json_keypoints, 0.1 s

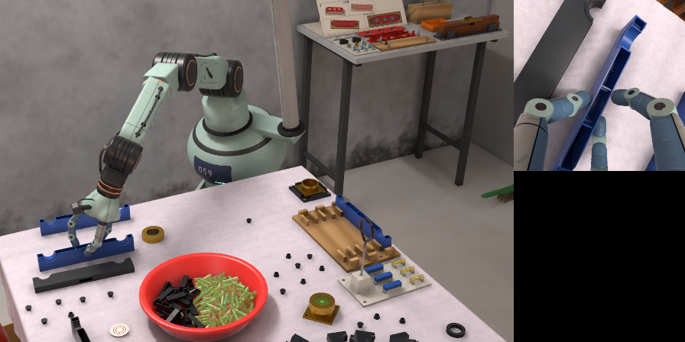R 723 101 35, 35 -25 -90, -58 -81 0, 31, tips 0 -21 147, 21 12 147, -21 12 147. Base. Camera 1807 1211 1068, -76 -44 -48, -51 86 1
{"arm": {"points": [681.6, 131.1, 143.9, 737.9, 121.4, 35.4, 708.4, 80.4, 35.5], "thumb": [0.0, -21.2, 147.1], "index": [21.3, 12.4, 146.7], "middle": [-20.8, 11.8, 146.8]}, "base": [0.0, 0.0, 0.000]}

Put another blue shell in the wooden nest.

{"arm": {"points": [681.5, 131.0, 136.1, 734.3, 116.5, 27.7, 712.1, 85.5, 27.7], "thumb": [0.0, -18.0, 147.1], "index": [14.8, 8.1, 146.6], "middle": [-16.8, 9.9, 146.8]}, "base": [-0.2, 0.1, 0.000]}
